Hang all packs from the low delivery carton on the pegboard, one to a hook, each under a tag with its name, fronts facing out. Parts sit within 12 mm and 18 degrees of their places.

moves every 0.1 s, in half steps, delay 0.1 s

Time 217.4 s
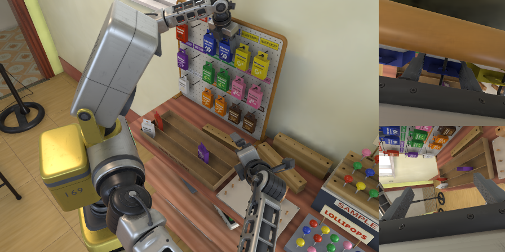C544 R539658386489547588544581462110e517645273 L539643510521595522571500430066e459612491

hold
hold
hold
hold
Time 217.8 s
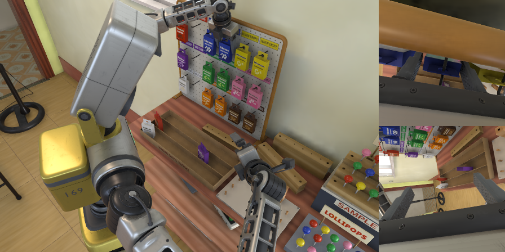C544 R539659386489547588544581462110e517645273 L539643510521595522571500430067e459612491

L486508485
L469518469
L446536451499498498500
L430554441501496497500
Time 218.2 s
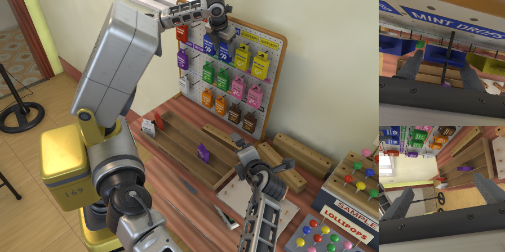C544 R539659386489547588544581462110e517645273 L533647504522595523572500430067e451614496

L420574444502492499500
L420586453504490498500e428534529
L423596462503490496500e431536523
L427600470503492496500e436540519
